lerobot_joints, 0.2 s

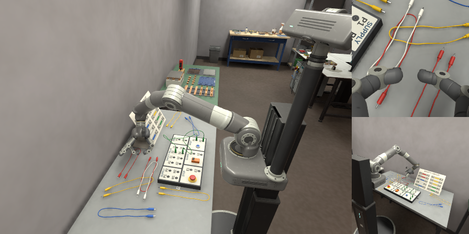R joints -1 63 -37 79 -88 -103 135, 627 -82 969, -13 58 -81, 93 35 11, 22, tips 0 -24 158, 30 122 159, 0 21 160, -30 124 157. Torso joints 874. Base. Camera 303 886 1844, 10 -85 -51, -99 -13 2
{"j1.pos": -1.1, "j2.pos": 62.9, "j3.pos": -37.4, "j4.pos": 79.0, "j5.pos": -87.8, "j6.pos": -102.7, "j7.pos": 135.4, "grip.pos": 15, "thumb_x.pos": 0.0, "thumb_y.pos": -24.1, "thumb_z.pos": 158.3, "index_x.pos": 30.3, "index_y.pos": 122.0, "index_z.pos": 159.4, "middle_x.pos": 0.0, "middle_y.pos": 21.4, "middle_z.pos": 160.1, "ring_x.pos": -30.3, "ring_y.pos": 124.4, "ring_z.pos": 157.2, "t1.pos": 874.3, "forward.pos": 0.0, "left.pos": 0.0, "turn_left.pos": 0.0}

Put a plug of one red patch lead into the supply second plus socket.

{"j1.pos": 0.2, "j2.pos": 64.2, "j3.pos": -34.2, "j4.pos": 78.1, "j5.pos": -83.5, "j6.pos": -99.7, "j7.pos": 140.2, "grip.pos": 15, "thumb_x.pos": 0.0, "thumb_y.pos": -24.0, "thumb_z.pos": 158.4, "index_x.pos": 30.3, "index_y.pos": 125.9, "index_z.pos": 155.6, "middle_x.pos": 0.0, "middle_y.pos": 21.2, "middle_z.pos": 160.0, "ring_x.pos": -30.3, "ring_y.pos": 124.9, "ring_z.pos": 157.3, "t1.pos": 874.3, "forward.pos": 0.0, "left.pos": 0.0, "turn_left.pos": 0.0}
